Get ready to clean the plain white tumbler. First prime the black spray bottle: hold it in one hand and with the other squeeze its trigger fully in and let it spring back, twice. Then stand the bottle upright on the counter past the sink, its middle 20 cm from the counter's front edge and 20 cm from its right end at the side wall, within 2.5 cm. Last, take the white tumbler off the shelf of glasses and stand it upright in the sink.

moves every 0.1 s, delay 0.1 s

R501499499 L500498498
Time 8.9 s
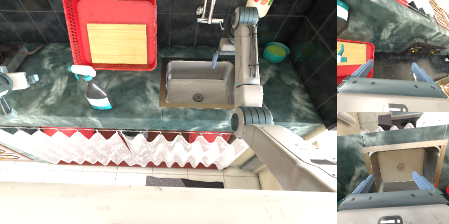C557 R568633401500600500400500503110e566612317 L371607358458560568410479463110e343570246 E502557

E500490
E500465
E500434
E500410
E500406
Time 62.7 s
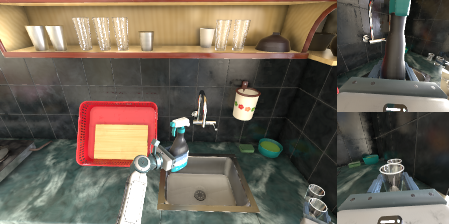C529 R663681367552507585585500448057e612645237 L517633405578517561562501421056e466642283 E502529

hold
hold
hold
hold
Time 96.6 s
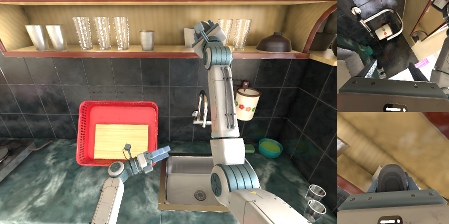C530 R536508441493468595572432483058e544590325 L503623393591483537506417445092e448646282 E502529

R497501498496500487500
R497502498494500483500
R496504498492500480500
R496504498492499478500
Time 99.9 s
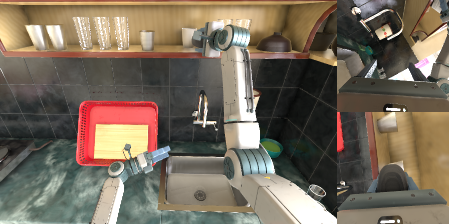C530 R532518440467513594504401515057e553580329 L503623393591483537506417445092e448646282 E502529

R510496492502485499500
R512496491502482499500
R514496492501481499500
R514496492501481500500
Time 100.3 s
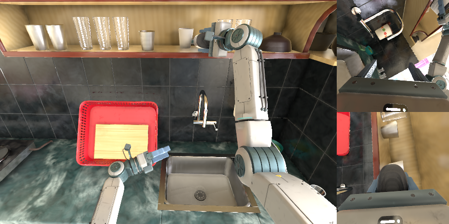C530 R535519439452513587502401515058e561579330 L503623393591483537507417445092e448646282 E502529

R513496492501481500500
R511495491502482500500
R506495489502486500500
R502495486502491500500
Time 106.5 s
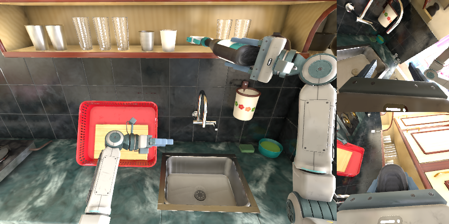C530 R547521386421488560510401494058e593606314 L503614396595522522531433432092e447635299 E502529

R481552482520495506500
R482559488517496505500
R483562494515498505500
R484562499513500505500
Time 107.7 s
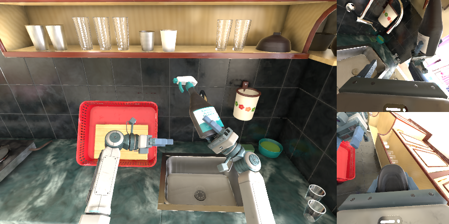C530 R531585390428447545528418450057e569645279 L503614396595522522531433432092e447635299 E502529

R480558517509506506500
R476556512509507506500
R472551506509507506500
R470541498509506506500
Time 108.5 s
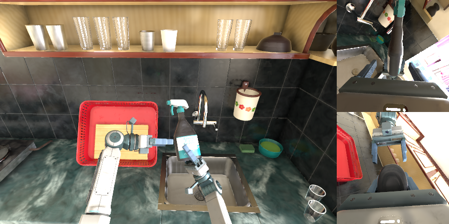C530 R515618395442431543531432433057e551644280 L503614395595522522531433432092e447635298 E502529

hold
hold
hold
hold
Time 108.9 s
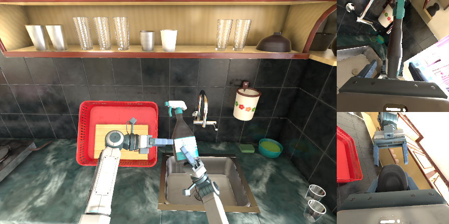C530 R513619394442430542531434432057e549644280 L503614396595522522531433432092e447635298 E502529

hold
hold
R500496498
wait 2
L507497501
L515497504499500501500
L525498508
L531500509
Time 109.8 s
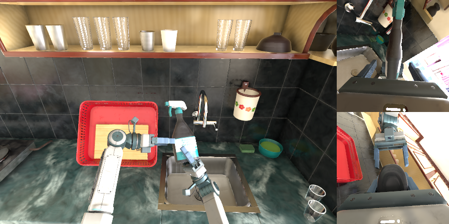C530 R513619394442430542531433432057e550644281 L506614397595522522531433433092e449635299 E502529

L534500510
L533501510
L529501508
L523500506
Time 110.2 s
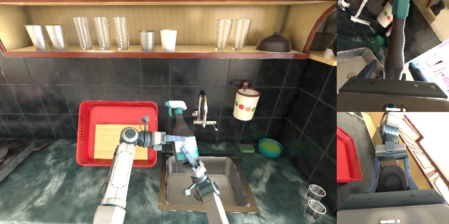C530 R513619394443430542531434432057e549644280 L517615401595523522531433433092e457631302 E502529

L516500504
L510499501
L506498500
hold
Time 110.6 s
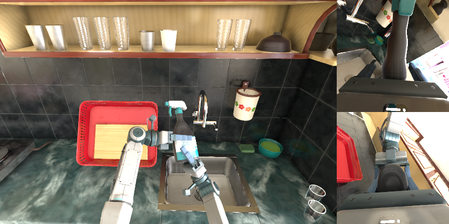C530 R513619394442430542531434432057e549644280 L523616403595523522532433433092e461628304 E502529

L500498498
hold
L499498497500500500493
hold
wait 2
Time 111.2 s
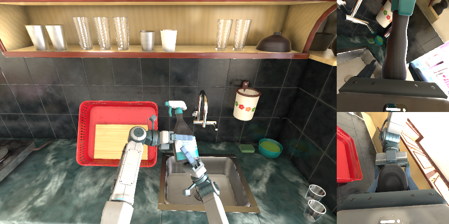C530 R513619394442430542531434432057e549644280 L523615403595523522532433433092e462628304 E502529

hold
L500498498500500500493
hold
L500498498501500500493
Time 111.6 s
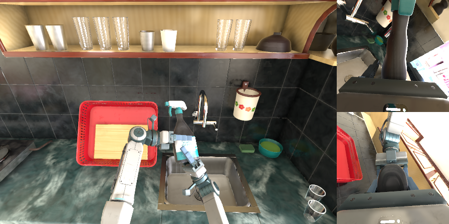C530 R513619394442430542531434432057e549644280 L523616403595523522532433433078e462628304 E502529

hold
L500497498500500500493
hold
L500497498500500500493
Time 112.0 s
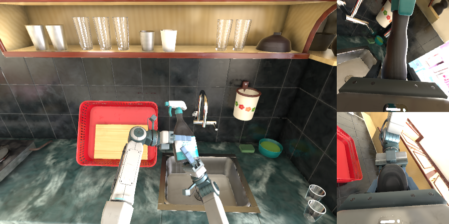C530 R513619394442430542531434432057e549644280 L523615403595523522532433433064e462628304 E502529

L499498497
L499499498500500500493
hold
L499499498
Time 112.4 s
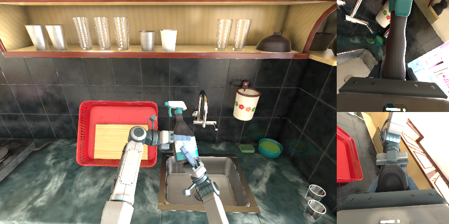C530 R513619394442430543531433433057e549644280 L523615403595523522531433433056e462628304 E502529

hold
L499499498501500500493
hold
hold
hold
R500496497501500500527
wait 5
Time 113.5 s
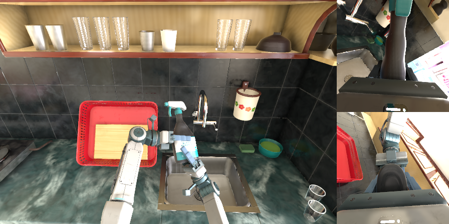C530 R513619394442430543531433432077e549644280 L523616403595522522531432433056e462628304 E502529

L500497498501500501500
hold
R501499497500500499500
R503502495
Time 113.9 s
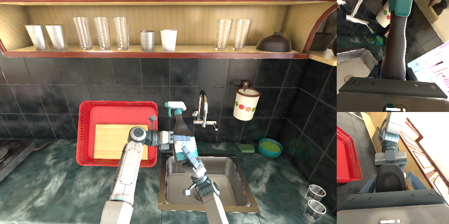C530 R513619394443430542531434432084e549644280 L523616403595522522531432433056e462628304 E502529

R509509491
R515518486
R522525481499500500500
R526529478497499500500
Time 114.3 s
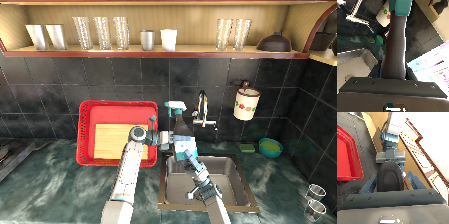C530 R517623391442430542531433432084e551645279 L523616403595523522532433433056e462628304 E502529

R527525477495498501500
R525517478491497502500
R521506481487495503500 L499496497501500500500
R515497485482494504500 L499498498503499501500
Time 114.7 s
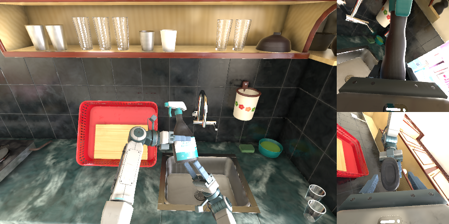C530 R526632384442433546533429438084e557650271 L523616403595523522532433433056e461628304 E502529

R510491490479494505500 L498501498506498502500
R507489493478494505500 L497506499510496503500
R504488496478494506493 L496510499513495505500
R502488498478494506500 L495513499517494506500
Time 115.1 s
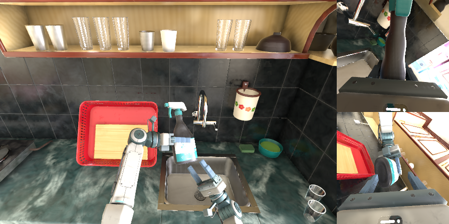C530 R529630382441443558541418460084e559654260 L523618404593524527536440429056e462629303 E502529

R500488500478495506500 L495514500519493507500
R499488502478495506500 L495515500520492507500
R498488503479495507500 L495514500520492507500
R497489503479496507493 L494515500520492508500
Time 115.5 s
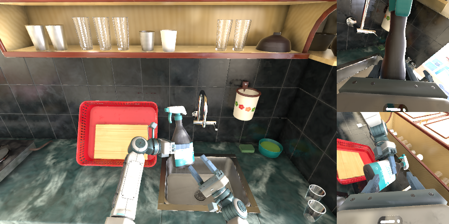C530 R530627383441456567549414486077e560655255 L521624405588524540547461421056e464635296 E502529

R497489503480496507500 L494514500520492508500
R497490504480497507493 L494514500519493508500
R498489504481497508500 L495512499518493507500
R499490503482498508493 L496510499515494505500
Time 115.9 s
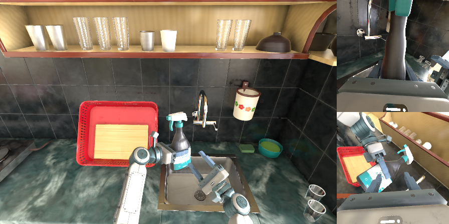C530 R529624385441468574556418509063e558655254 L519630405582522553557485419056e466639289 E502529

R499490503482498508500 L497506499512496504500
R498490502482498507493 L497503499508497503500
R498490502482498507500
R497490501482498508494 L498499498502499500500
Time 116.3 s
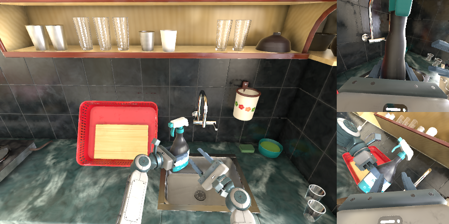C530 R528621386441478578562426526049e557655255 L518633406578518560561498421056e467642284 E502529

R497490501481498508500
R497490501480498508500
R498490501479499508500
R498489501479500508500
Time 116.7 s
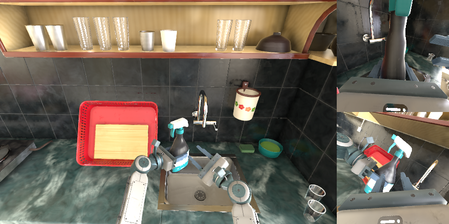C530 R528618387441491580568440543043e557654258 L518634406578517561562500421056e467642283 E502529

R497489501478501508500
R496488501478501508500
R495487501477501508500
R494487502477502508500
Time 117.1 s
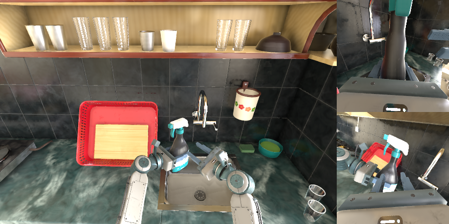C530 R527615388441508581573462557043e555653263 L518634406578517561562500421056e467642283 E502529

R493486503478502507500
R492486504478503507500
R490486505480502506500
R490488505482502506500
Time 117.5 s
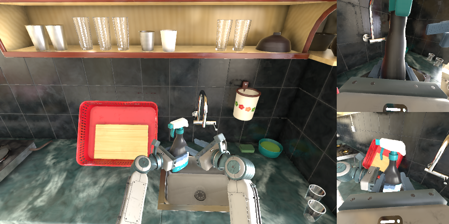C530 R525611390442522578576482562043e552649271 L518634406578517561562500421056e467642283 E502529

R491490504487502504500
R493493503491501503500
R496495501495501501500 L500496497
hold
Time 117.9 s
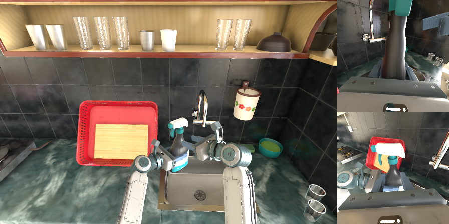C530 R522608392442533574579499562043e548645279 L518634406578517561562500421056e467642283 E502529

R499497498
hold
hold
hold
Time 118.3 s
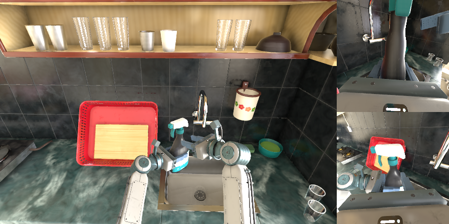C530 R521608393442534574579500562043e548644280 L518634406578517561562500421056e467642283 E502529

hold
hold
R499499498
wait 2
R498499500
R496501503
